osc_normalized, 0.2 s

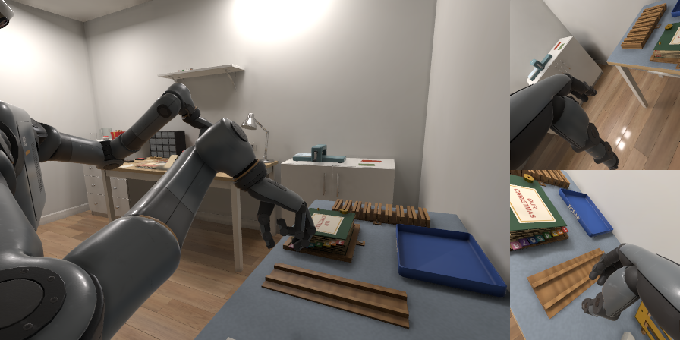R 510 -320 114, 0 1 -100, 81 -58 -1, 34, tips 17 22 123, 26 72 124, 6 72 124, -13 40 67. L 598 154 233, 0 0 -100, -100 0 0, 96, tips 17 13 122, 29 -106 123, 6 -107 125, -18 -107 121. Base. Camera 198 -681 348, 56 81 -19, 82 -57 -3

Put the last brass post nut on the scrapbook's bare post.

[-0.091, -0.277, -0.014, 0.007, -0.002, -0.130, 0.30, 0.000, 0.000, 0.000, 0.000, 0.000, 0.000, 0.000, 0.000, 0.000, 0.000, 0.000, 0.000, 0.000, 0.000, 0.000, 0.000, 0.000, 0.000, -1.00, 0.000, 0.000, 0.000, 0.000, 0.000, 0.000, 0.000, 0.000, 0.000, 0.000, 0.000, 0.000, 0.000, 0.000, 0.000]
